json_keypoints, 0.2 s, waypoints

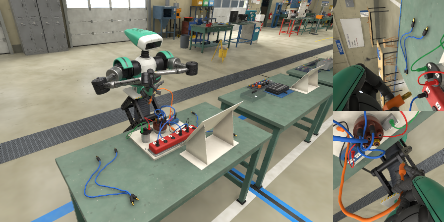R 393 -141 367, -30 94 -14, -40 -26 -88, 72, tips 15 -12 123, 14 107 123, 6 44 75, -10 40 66, -21 39 59. L 347 -176 274, 80 -2 -60, 0 100 -2, 3, tips 17 -35 124, 18 -60 125, 6 -45 62, -10 -43 56, -22 -42 51. Base. Camera 1427 -936 917, -67 57 -48, 63 78 4
{"right": {"points": [429.6, -253.6, 384.2, 411.8, -128.5, 407.9, 374.5, -152.5, 326.9], "thumb": [14.9, -12.1, 123.1], "index": [14.2, 106.7, 123.2], "middle": [6.1, 43.9, 74.7], "ring": [-10.1, 40.0, 65.7], "little": [-21.2, 39.0, 59.5]}, "left": {"points": [250.9, -174.1, 345.7, 347.3, -164.6, 274.0, 347.3, -187.3, 274.6], "thumb": [16.9, -34.9, 123.8], "index": [17.5, -59.8, 125.5], "middle": [6.4, -45.2, 62.3], "ring": [-9.9, -43.2, 55.6], "little": [-21.9, -41.7, 50.9]}, "base": [0.0, 0.0, 0.000]}

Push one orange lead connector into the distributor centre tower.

{"right": {"points": [438.1, -253.7, 386.0, 420.2, -128.6, 409.2, 383.1, -152.6, 328.9], "thumb": [14.8, -12.4, 123.6], "index": [14.2, 107.7, 122.2], "middle": [6.1, 43.6, 74.3], "ring": [-10.2, 39.9, 65.8], "little": [-20.6, 39.1, 59.5]}, "left": {"points": [250.6, -174.1, 345.4, 347.0, -166.0, 273.7, 347.0, -186.0, 274.2], "thumb": [17.9, -46.9, 119.8], "index": [17.5, -45.8, 120.5], "middle": [6.3, -45.3, 62.3], "ring": [-10.3, -42.6, 55.7], "little": [-22.1, -41.6, 51.2]}, "base": [0.0, -0.1, 0.000]}
